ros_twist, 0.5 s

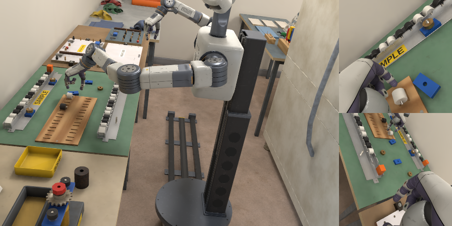R 355 -440 225, 0 0 -100, 77 64 0, 25, tips 15 19 124, 15 75 125, 6 43 74, -10 40 66, -21 39 59. L 695 -23 58, -1 0 -100, -100 -1 1, 33, tips 16 -14 124, 15 -79 126, 7 -44 74, -10 -40 66, -22 -40 59. Base. Camera 301 1512 813, -5 -88 -48, -99 -1 12

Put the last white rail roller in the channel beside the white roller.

right_twist: {linear: {x: 0.000, y: 0.000, z: 0.000}, angular: {x: 0.00, y: 0.00, z: 0.00}}
right_gripper: {position: 0.025}
right_thumb: {thumb_x: 0.000, thumb_y: 0.000, thumb_z: 0.000}
right_index: {index_x: 0.000, index_y: 0.000, index_z: 0.000}
right_middle: {middle_x: 0.000, middle_y: 0.000, middle_z: 0.000}
right_ring: {ring_x: 0.000, ring_y: 0.000, ring_z: 0.000}
right_little: {little_x: 0.000, little_y: 0.000, little_z: 0.000}
left_twist: {linear: {x: 0.027, y: 0.020, z: -0.021}, angular: {x: 0.00, y: 0.00, z: 0.00}}
left_gripper: {position: 0.033}
left_thumb: {thumb_x: 0.000, thumb_y: 0.000, thumb_z: 0.000}
left_index: {index_x: 0.000, index_y: 0.000, index_z: 0.000}
left_middle: {middle_x: 0.000, middle_y: 0.000, middle_z: 0.000}
left_ring: {ring_x: 0.000, ring_y: 0.000, ring_z: 0.000}
left_little: {little_x: 0.000, little_y: 0.000, little_z: 0.000}
cmd_vel: {linear: {x: 0.000, y: 0.000}, angular: {z: 0.000}}
